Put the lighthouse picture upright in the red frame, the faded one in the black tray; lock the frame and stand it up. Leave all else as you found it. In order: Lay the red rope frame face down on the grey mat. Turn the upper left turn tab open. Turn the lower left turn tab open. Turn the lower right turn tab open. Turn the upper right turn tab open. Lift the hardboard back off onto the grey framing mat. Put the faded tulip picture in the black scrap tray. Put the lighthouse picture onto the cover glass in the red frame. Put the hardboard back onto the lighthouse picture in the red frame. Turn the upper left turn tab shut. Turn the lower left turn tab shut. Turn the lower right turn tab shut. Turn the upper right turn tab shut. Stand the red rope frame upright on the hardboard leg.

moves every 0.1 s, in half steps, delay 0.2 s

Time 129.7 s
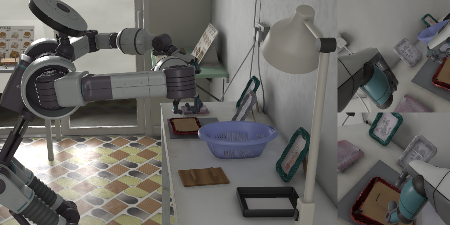C520 R521687771500600500599500510026t524526633i525591635m509554593e507615655 L528663822530594485416533542000t530445600i526441653m508446593e389626894

hold
R488524516
R478546528
R481552523500500500500
R494540511e504520514
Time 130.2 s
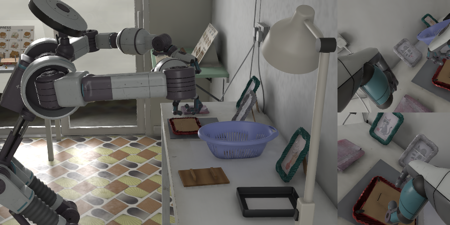C520 R518692773500600500599500510026t524526633i525591635m509554593e508619658 L528662822530594485416533542000t530445600i526441653m508446593e389626894

R498528502e501510508
R498520500
hold
hold
hold
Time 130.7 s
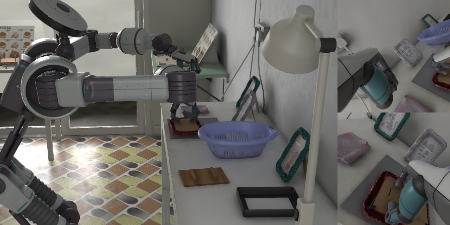C520 R518698775500600500599500510026t524526633i525591634m509554593e508622661 L528662822530594485416533542000t530445600i526441653m508446593e389626894

Ri500500501
Rt500502500i500499501
Rt500505500i500496501
Rt500509500i501492501
Rt500510500i501490501
Rt500508500i501489501
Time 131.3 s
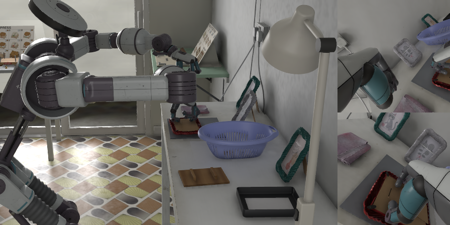C520 R518698775500600500599500510024t524528633i525589635m509554593e508622661 L528663822530594485416533542000t530445600i526441653m508446593e389626894

Rt500496499i500499500
Rt501502497i501495497m500500498
Rt501509495i502490494m500499496
Rt501514495i502486494
Rm500500496
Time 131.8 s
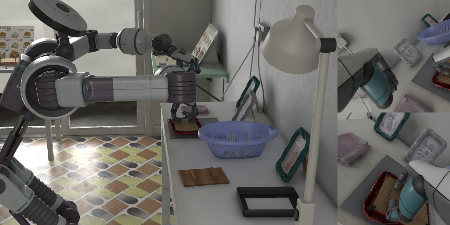C520 R518699775500600500599500510016t524531633i526582635m509554592e508622661 L528663822530594485416533542000t530445600i526441653m508446593e389626894

Rt501516494i503483493m500500496
Ri503482493m500500496
Rm500500496
hold
Rm500500496 Lt500499507i499490503m500500505
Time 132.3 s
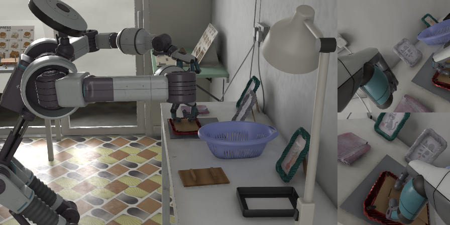C520 R518698775500600500599500510015t524532634i526582635m509554585e508622661 L528663822530594485416533542000t530445600i526441653m508446593e389626894

Lt497510535i498472505m499496524
Rm500501497 Lt494540552i500447503m498471550
Lt493562541i503444497m498434552
Lt495554517i505459495m499438532
Rm500501499 Lt498531500i505479495m500460508
